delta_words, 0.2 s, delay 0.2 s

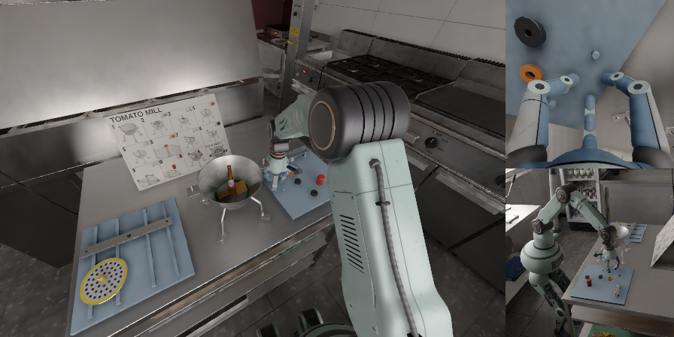R 91 605 518, 0 100 -1, -93 0 -38, 38, tips 0 -27 147, 24 14 147, -22 13 146. Base. Camera 632, 0 71 70, 100 0 0

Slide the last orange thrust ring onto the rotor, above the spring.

R up 22 open 2t500499500i500500500m497501500
